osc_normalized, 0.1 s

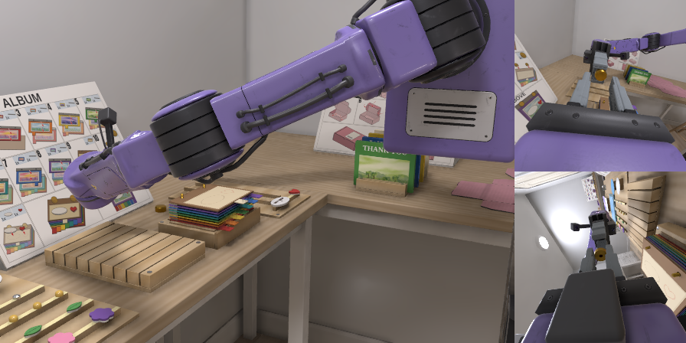R 575 -57 151, 5 99 -9, -5 -9 -99, 22. L 574 -9 146, -4 -100 9, -100 5 5, 36. Base. Camera -8 974 400, 35 -90 -26, -93 -37 1

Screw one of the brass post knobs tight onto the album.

[0.000, 0.000, 0.000, 0.000, 0.000, 0.000, 1.00, 0.000, -0.010, 0.003, -0.004, 0.005, 0.000, 0.23, 0.000, 0.000, 0.000]
